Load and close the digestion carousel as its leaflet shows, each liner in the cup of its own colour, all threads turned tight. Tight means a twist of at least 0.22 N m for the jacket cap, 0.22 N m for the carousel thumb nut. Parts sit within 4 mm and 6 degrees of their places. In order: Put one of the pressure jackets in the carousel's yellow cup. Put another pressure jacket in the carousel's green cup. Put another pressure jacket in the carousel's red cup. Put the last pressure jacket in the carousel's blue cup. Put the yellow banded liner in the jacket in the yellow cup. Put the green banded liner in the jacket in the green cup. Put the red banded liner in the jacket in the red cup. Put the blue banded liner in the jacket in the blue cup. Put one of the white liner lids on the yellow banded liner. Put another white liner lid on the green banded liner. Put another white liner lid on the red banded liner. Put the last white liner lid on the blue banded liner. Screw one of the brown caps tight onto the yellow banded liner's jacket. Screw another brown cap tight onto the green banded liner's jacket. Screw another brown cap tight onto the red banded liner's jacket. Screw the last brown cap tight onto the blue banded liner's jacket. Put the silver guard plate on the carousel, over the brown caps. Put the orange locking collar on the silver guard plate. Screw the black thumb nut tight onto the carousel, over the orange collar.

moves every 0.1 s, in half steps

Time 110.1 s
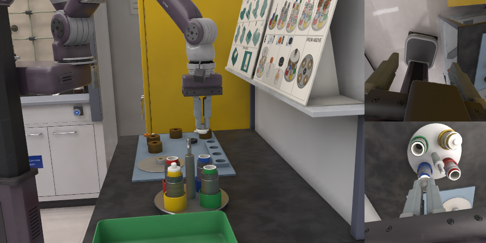C513 R509556485499600501400500492011e466456518 L393552659501600501595500470094e363438630

R509562437
R507570458
R503558475
R500532490
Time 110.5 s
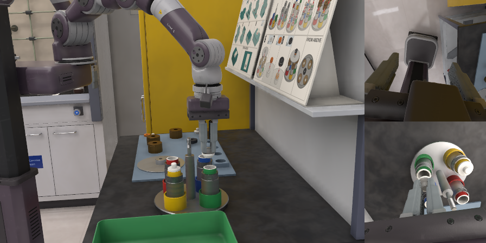C513 R511569474499600501400499492011e469471511 L393551659500600501595500470094e363438630

hold
hold
hold
hold
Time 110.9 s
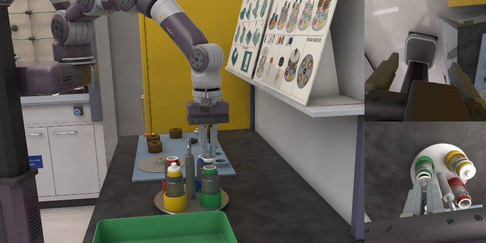C513 R511570474500600500400500492011e469472511 L393552659500600501595500470094e363438630

hold
hold
R500498502
hold
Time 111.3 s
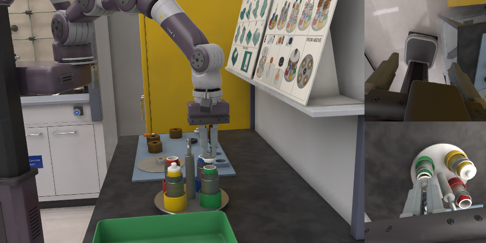C513 R512570474500600500400500492011e469473511 L393551659500600501595500470094e363438630

hold
hold
R498508502500498500500
R499518504
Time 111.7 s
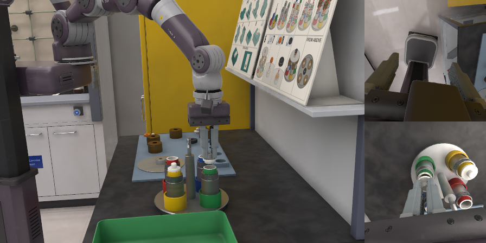C513 R512571474500600501400500492011e469473511 L393551659500600501595500470094e363438630

R499520504
R498516502
R498514502498500498500
R498512502
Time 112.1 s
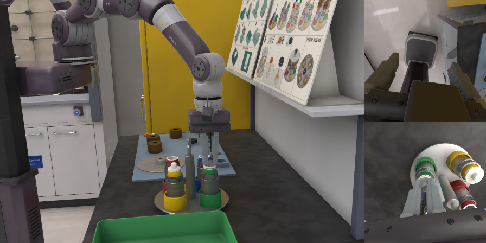C513 R512576475500600500400500492011e470476511 L393551659500600501595500470094e363438630

R497506503
hold
hold
R498498500500500500500
hold
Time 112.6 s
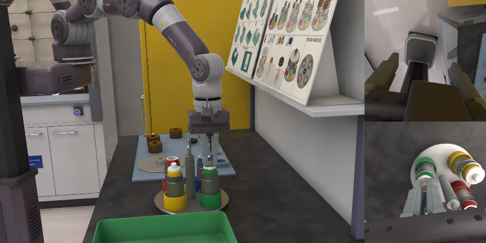C513 R512576475501600499400501492011e470476511 L393552659500600501595500470094e363438630

hold
hold
R498498500500500500514
hold
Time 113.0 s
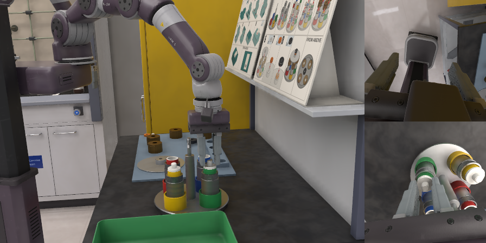C513 R512576474501600500400500492025e470476511 L393552659500600501595500470094e363438630

hold
R498478502
R497454503
R494426511
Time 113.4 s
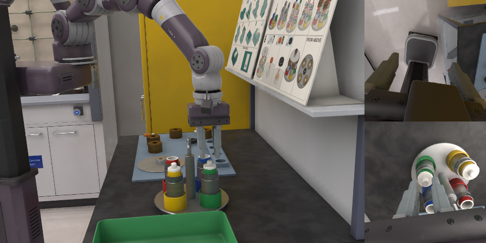C513 R512571475501600499400501492025e469472511 L393551659500600501595500470094e363438630

R493408524502500502500
R489426553
R483462583
R479492601
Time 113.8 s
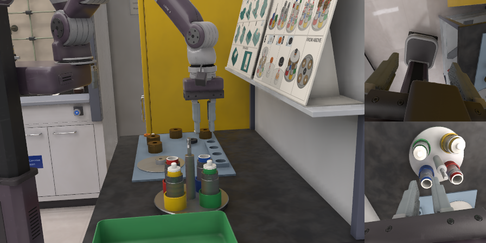C513 R509557488501600500400501492025e466457518 L393551659500600501595500470094e363438630

R478504607
R478514607
R475520603
R473522604
